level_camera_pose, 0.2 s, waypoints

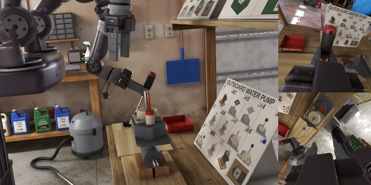R -70 115 1005, -11 99 9, -48 3 -88, 55. L 3 297 1270, 86 51 -7, -3 -10 -99, 28. Base. Camera 533, -2 23 97, 100 7 0
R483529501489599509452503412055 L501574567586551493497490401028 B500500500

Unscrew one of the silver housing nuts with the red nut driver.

R485531515489598514438504422055 L498572562588538472470498404000
